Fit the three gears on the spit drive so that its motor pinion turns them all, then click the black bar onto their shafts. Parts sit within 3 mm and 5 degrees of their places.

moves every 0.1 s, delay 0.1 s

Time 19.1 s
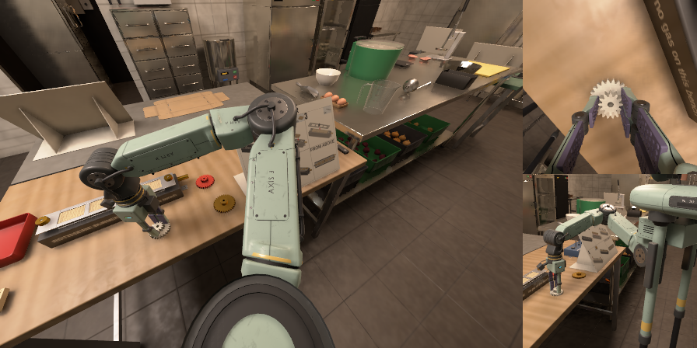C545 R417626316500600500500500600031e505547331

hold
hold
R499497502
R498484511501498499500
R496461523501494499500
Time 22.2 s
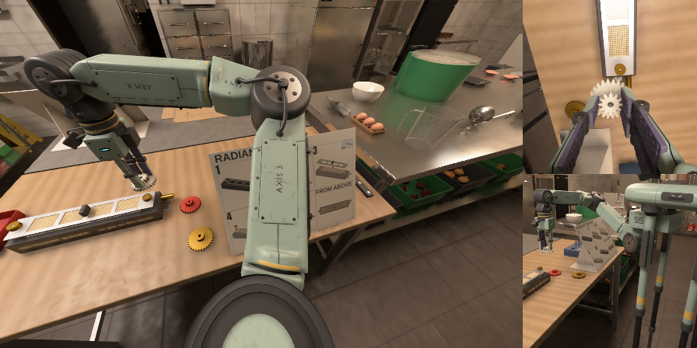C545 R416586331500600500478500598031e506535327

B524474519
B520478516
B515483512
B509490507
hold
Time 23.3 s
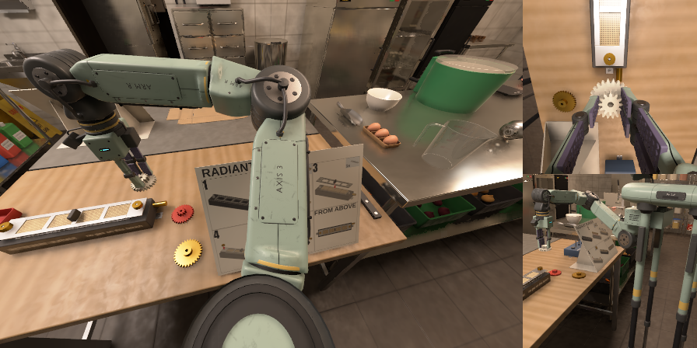C545 R416586331500600500478500598031e506535325

R508501508
R517502517e515500498
R526504524e523500496
R536505531e530500494
R544506534e536501492
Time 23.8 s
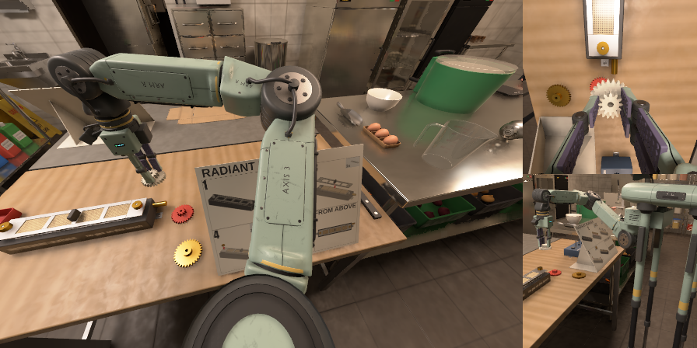C545 R424587339500600500478500597031e515535324

R554506538e541501489
R563507539e545501485
R569508537e547501481
R575508533e547501476
R577508527e545501473
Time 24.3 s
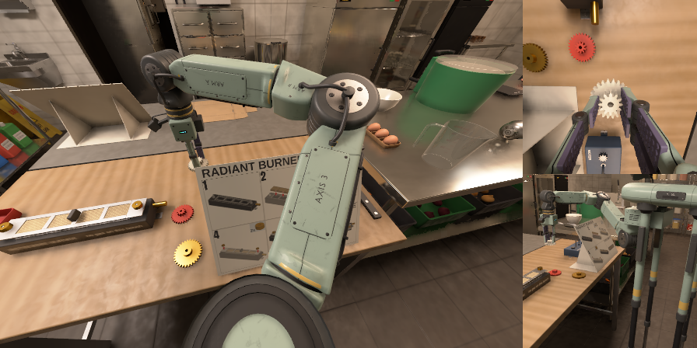C545 R455591358499600500478500597031e538536315

R581508523e544500469
R580508516e541500467
R576508510e537501466
R572507505e532501467
R564506501e526500469
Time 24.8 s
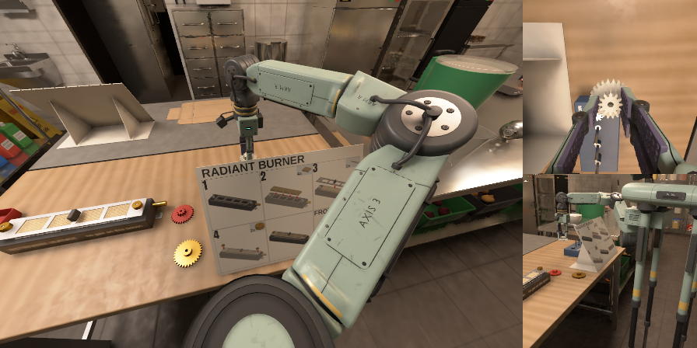C545 R491594366499600500478500597031e555537302

R552505498e520500473
R543505496e516500477
R531503496e511500483
R519502497e507500490
R508501499e503500496
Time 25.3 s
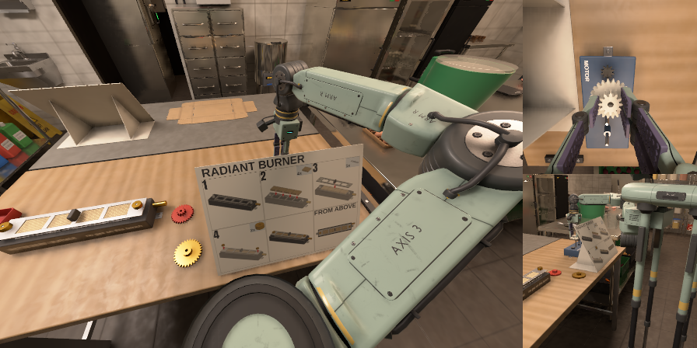C545 R518597365500600500478500598031e566537288

R502500500e500499499
hold
hold
hold
R499502499
R498504499e503506501
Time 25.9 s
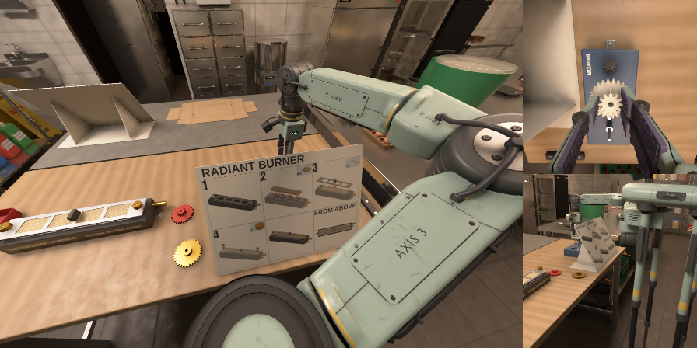C545 R520597365500600500478500598031e566537288

R498505499e504509502
R499506499e504509502
R499506500e504508502
R500506500e504508502
R500506500e503508502
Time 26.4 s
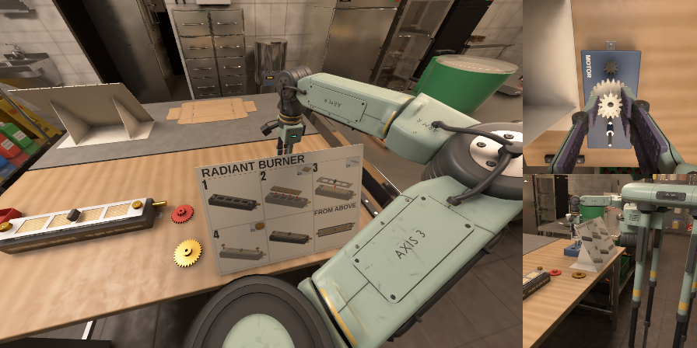C545 R519600365500600500478500598031e568541289

R500506500e503508501
R500506500e503507501
R500506500e503507502
R500505500e503507501
R500503500
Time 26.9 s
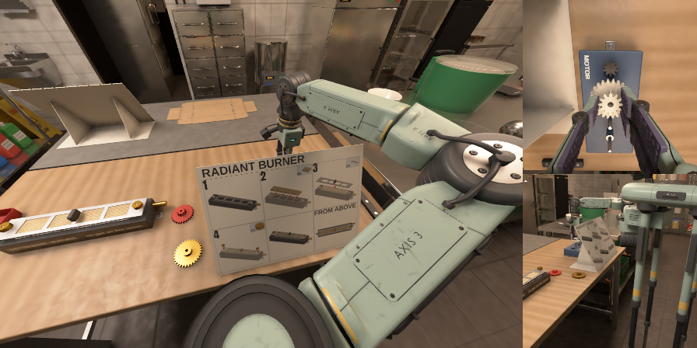C545 R519603365500600500478500597031e570545290

hold
hold
hold
Re497491497
Re493480495
Re489472493
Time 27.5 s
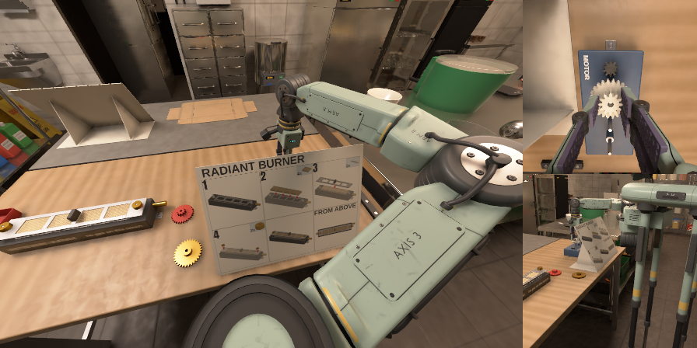C545 R519604365500600500478500597031e568542289

Re487470493
Re486472493
hold
Re495492497
hold
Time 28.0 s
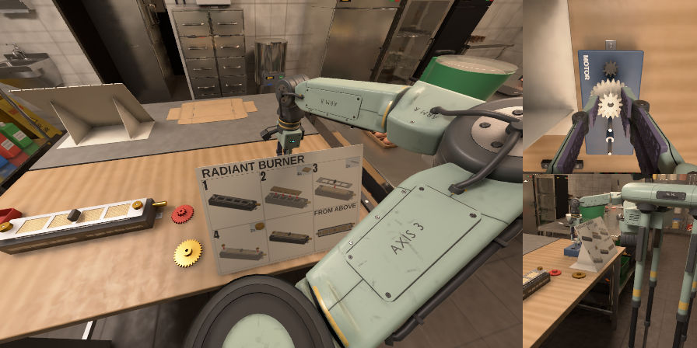C545 R519604365500600500478500598031e564532287

hold
hold
hold
R500503500
R500505500e504506502
R500506500e505508502
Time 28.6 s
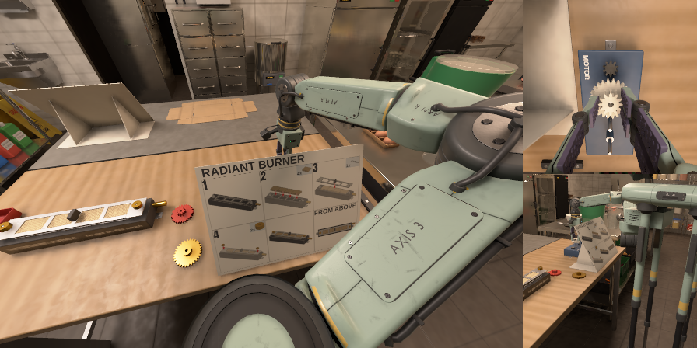C545 R519604365500600500478500598031e564532287

R500506500e505508502
R500506500e504507501
R500506500e504507502
R500506500e504507501
R500506500e504507501
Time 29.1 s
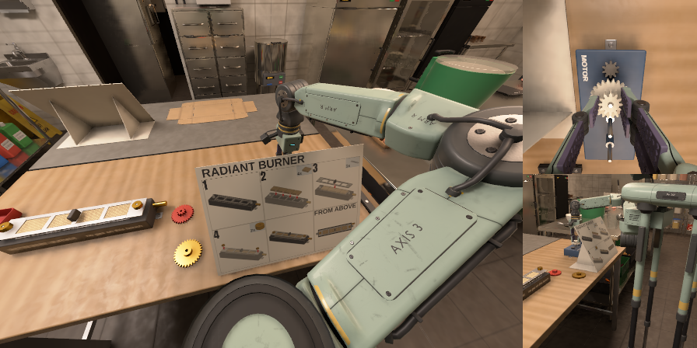C545 R519607365500600500478500598031e565535288

R500506500e504508501
R500506500e504508502
R500506500e503507502
R500506500e503507501
R500506500e504508501
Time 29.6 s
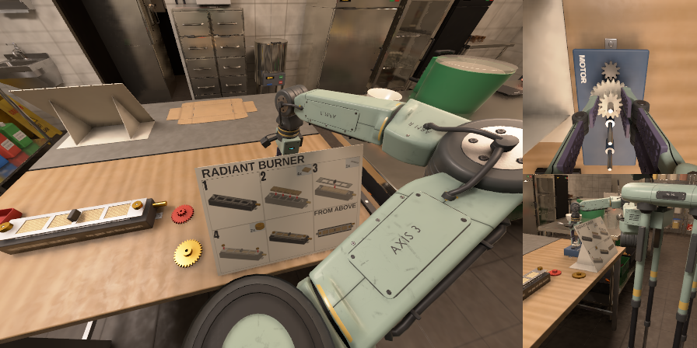C545 R519611365500600500478500597031e567539289

R500506500e504508501
R500505500e503507501
R500504500
hold
hold
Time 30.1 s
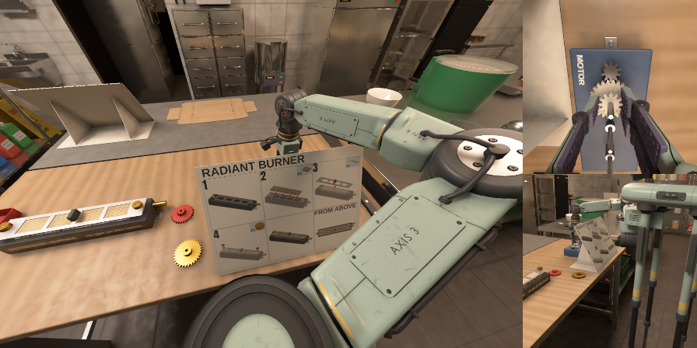C545 R519613365500600500478500597031e568542290

R500501500500501500519
hold
hold
hold
hold
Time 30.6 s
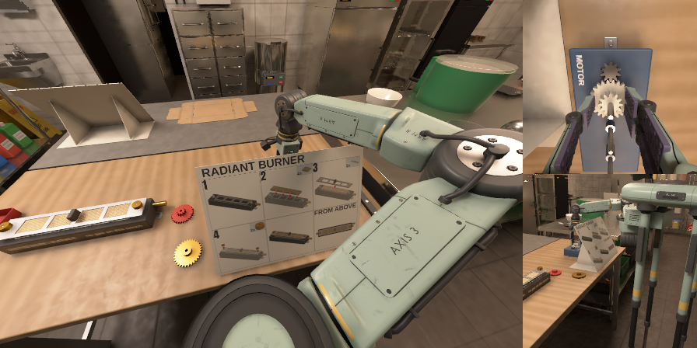C545 R519613365500600500479500598050e568542290

hold
R500493500e501502500
R500482500e503505500
R500470500e504508501
R500461500e502506502
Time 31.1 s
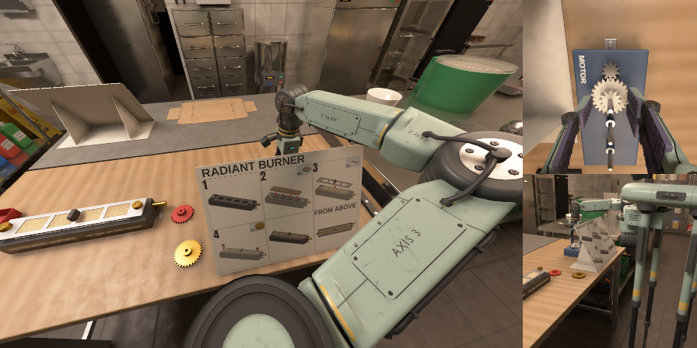C545 R519608365500600500479500598050e569543290

R501467500e500501501
R500483500
hold
hold
R500500500
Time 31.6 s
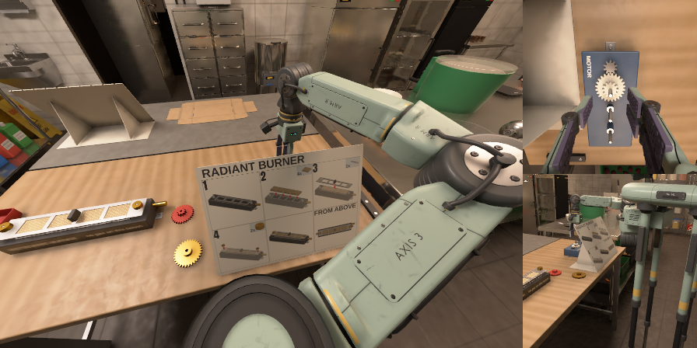C545 R519598365500600500479500598050e569545290

R499500500
R492501501
R478504502500501500500
R462506502501503500500
R447509500501504500500
R436512496501505500500
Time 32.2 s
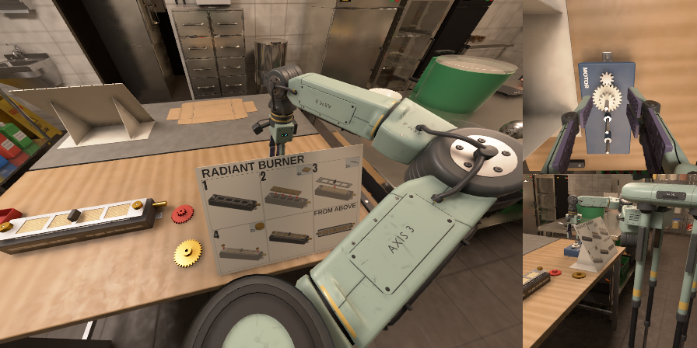C545 R510599365500600500481500598050e566544294

R425514491500506500500
R421515484500506500500e461490532
R418516476501507500500e458489530
R419516469501507501500e456490528
R422517462500508501500e454491526
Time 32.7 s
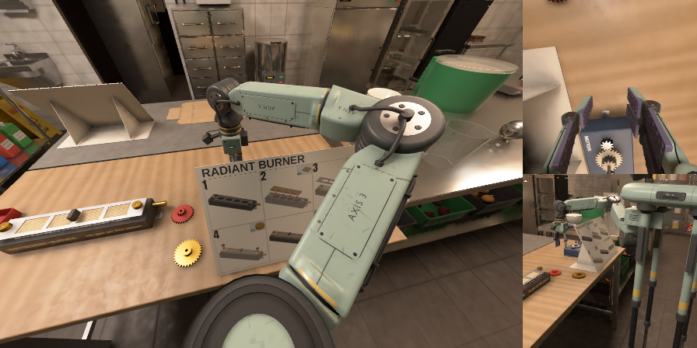C545 R468607357501600501493499600050e543539314

R432516460500508501500e456492521
R441515458500507501500e459494516
R451513460499506502500e464494512
R464510466499505501500
R474507473499504501500
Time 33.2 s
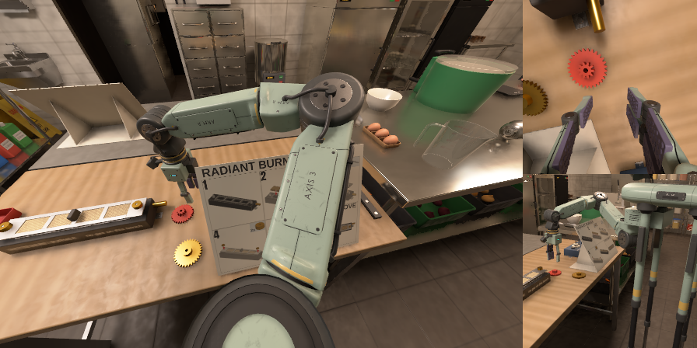C545 R439614339501600501504499600050e526536321

R484505484
R493502492
hold
hold
hold
